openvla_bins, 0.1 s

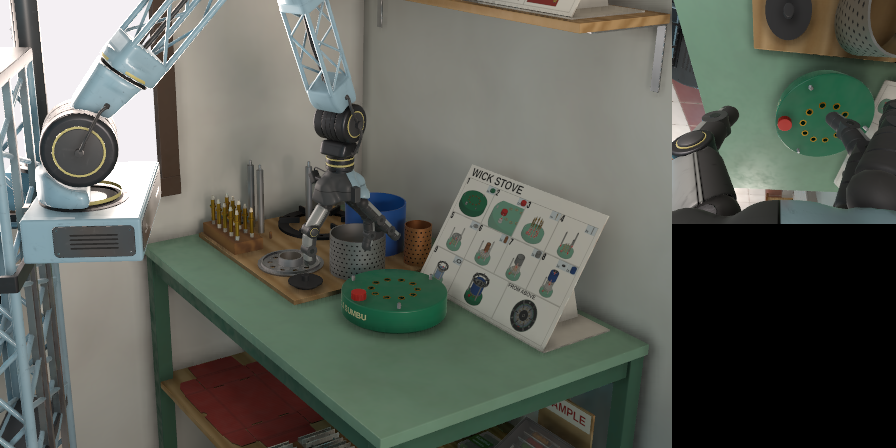R 8 51 2091, 0 94 35, 83 -20 53, 122, tips 0 -75 176, 30 125 157, 0 70 178, -30 125 157. Base. Camera 1717, 1 -94 -34

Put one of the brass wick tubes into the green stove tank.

122 125 135 128 114 122 177 128 130 127 128 128 128 128 126 128 128 128 128 128 128 128
